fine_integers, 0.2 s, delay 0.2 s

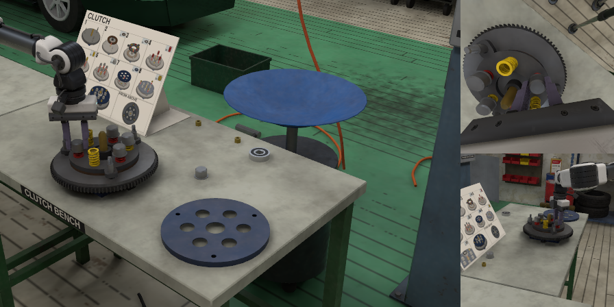R 540 66 103, 0 -1 -100, -87 49 0, 30. Base. Camera 63 -1258 820, 51 71 -48, 82 -57 1
54022,6594,10274,15837,-27056,39,3016,0,0,0

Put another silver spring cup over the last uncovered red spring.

54028,6585,10184,15834,-27076,48,4407,-3,2,1
